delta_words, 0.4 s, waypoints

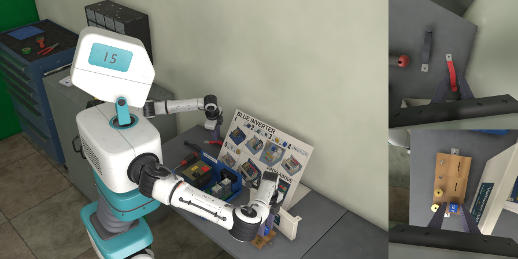R 236 1250 1075, 0 100 0, 73 0 68, 42. L 70 1222 1667, 11 95 29, 36 -31 88, 29. Base. Camera 1285, -2 58 82, 100 4 0

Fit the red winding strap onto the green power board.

R right 0 tipaway 0 close 40 L right 0 B500500500
